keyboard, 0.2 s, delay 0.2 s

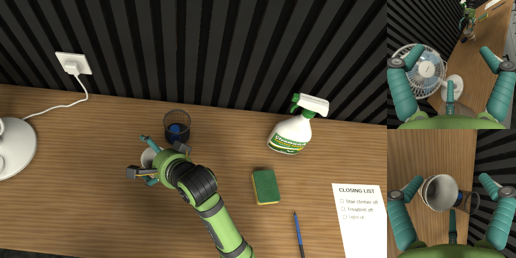R -77 720 289, -48 68 55, -45 -73 51, 102. L -568 537 54, 86 7 50, 48 21 -85, 102. Camera 849, 4 89 45, 100 -4 0

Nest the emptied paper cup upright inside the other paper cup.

R> d11 r27 s14 x1
